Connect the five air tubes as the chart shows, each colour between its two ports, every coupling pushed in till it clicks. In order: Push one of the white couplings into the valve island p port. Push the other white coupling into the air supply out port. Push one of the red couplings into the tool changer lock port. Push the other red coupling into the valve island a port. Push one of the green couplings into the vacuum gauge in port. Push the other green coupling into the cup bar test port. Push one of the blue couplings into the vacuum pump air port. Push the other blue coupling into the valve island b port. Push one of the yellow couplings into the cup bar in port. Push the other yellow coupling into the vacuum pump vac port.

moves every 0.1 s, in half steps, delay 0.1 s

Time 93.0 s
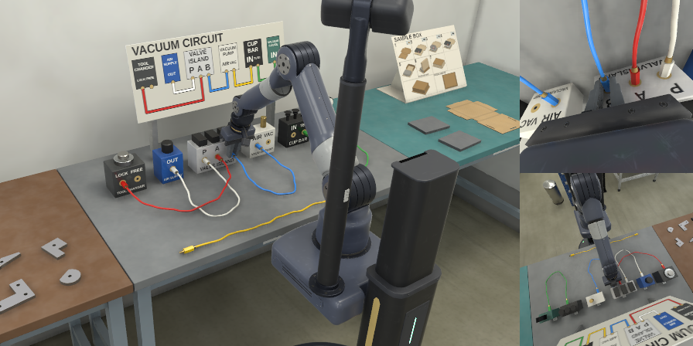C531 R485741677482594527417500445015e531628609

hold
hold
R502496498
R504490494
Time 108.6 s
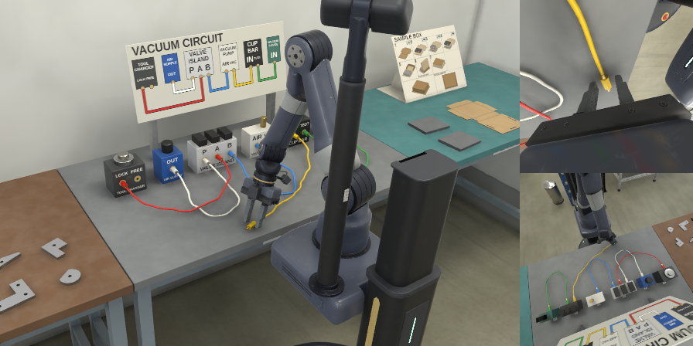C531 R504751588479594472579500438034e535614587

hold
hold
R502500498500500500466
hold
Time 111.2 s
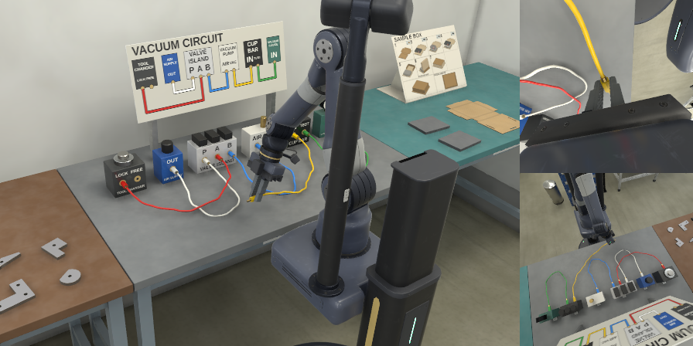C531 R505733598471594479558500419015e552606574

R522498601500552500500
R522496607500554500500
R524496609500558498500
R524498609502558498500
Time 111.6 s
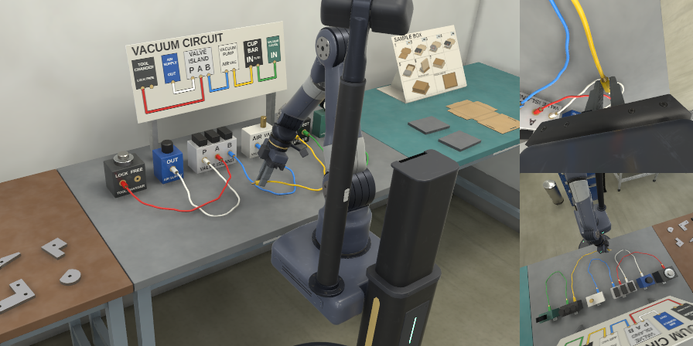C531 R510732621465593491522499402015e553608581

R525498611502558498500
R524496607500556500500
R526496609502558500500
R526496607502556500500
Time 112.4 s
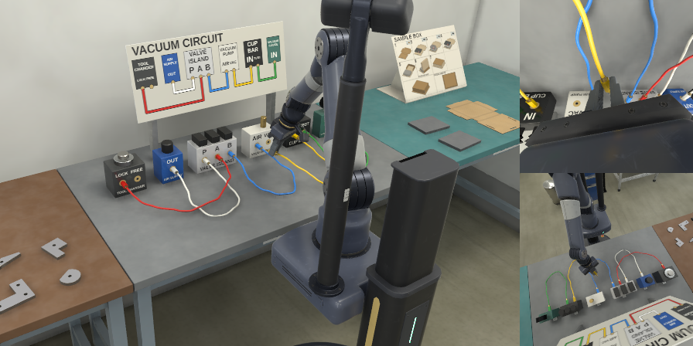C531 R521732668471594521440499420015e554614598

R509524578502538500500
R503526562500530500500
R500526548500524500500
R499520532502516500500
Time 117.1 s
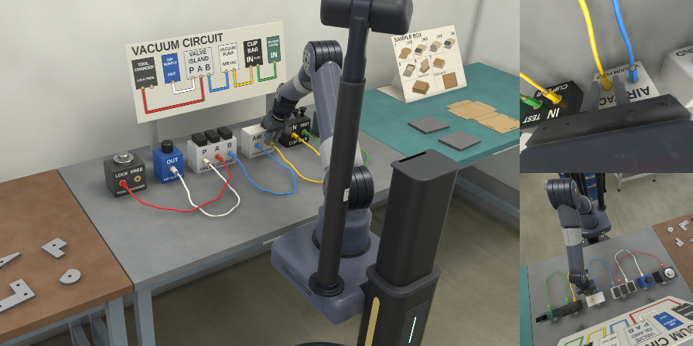C531 R520738698480594529416500445027e549629618

R520416459500500500540
R528416441500500500540
R535424421500500500534
R540432402498500498500
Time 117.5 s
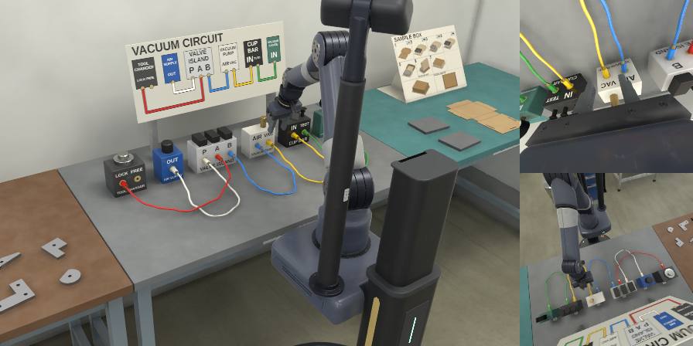C531 R525720688480593530416500445050e553619605

R542440396
R542440396
R538446404
R533454419
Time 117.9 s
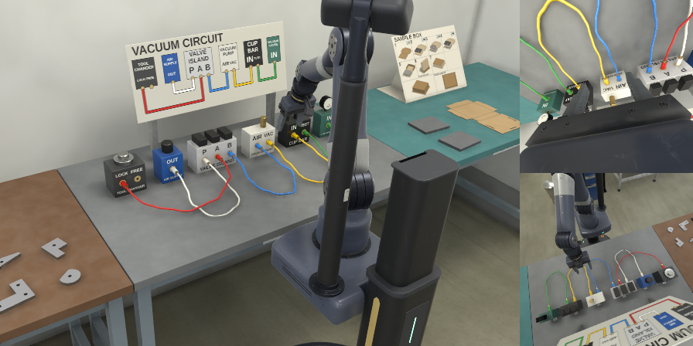C531 R533706666481594530416500445070e560607581

R524468443
R515484469
R508494488
R502498498498500500500
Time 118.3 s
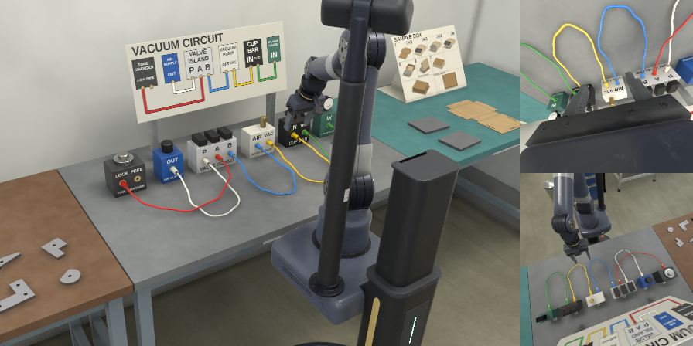C531 R538700656481594529416500445070e564604566

R500500500
hold
hold
hold
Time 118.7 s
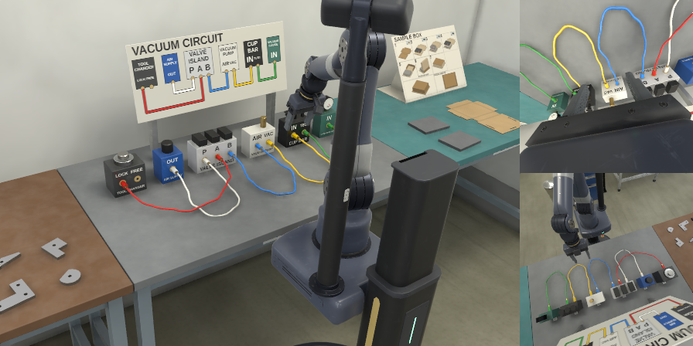C531 R538700656481594529416500445070e564604565

hold
hold
hold
hold
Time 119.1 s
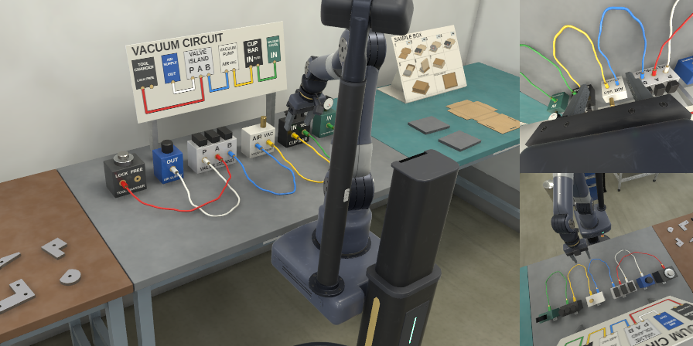C531 R538700656481594528416500445070e564604565

hold
hold
hold
hold
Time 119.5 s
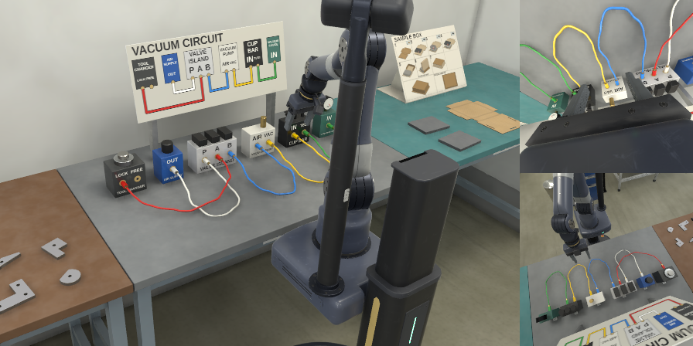C531 R538700656481594528416500445070e564604565

done
